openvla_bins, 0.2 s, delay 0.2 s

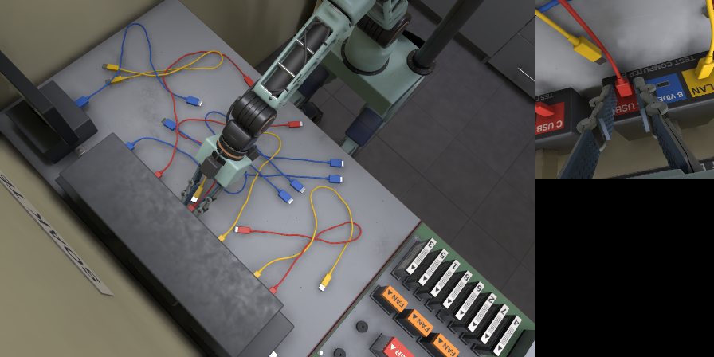R -173 62 928, -53 66 53, 71 69 -15, 26. Base. Camera 1786, 12 -32 -94

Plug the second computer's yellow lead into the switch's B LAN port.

135 108 122 135 123 107 42 128 128 128
